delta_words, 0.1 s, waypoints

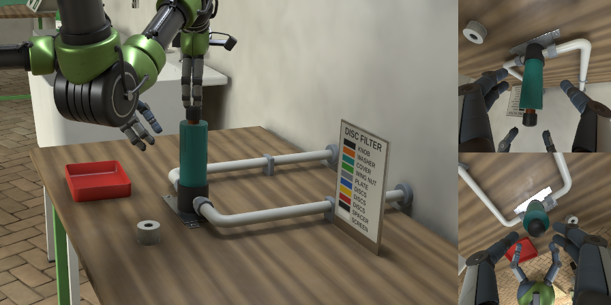R -63 340 1382, 0 100 0, -5 0 -100, 54, tips 0 -35 146, 12 37 146, -12 37 146. L -156 427 1392, 61 79 -9, 14 0 99, 84, tips 0 51 145, 12 -50 147, -12 -50 147. Base. Camera 594, 1 32 95, 100 -3 0

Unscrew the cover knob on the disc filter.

R down 25 tipaway 0 close 8t500503500i500494500m500494500 L up 1 ccw 1 open 1t500500501i500500500m500500500 B500500500
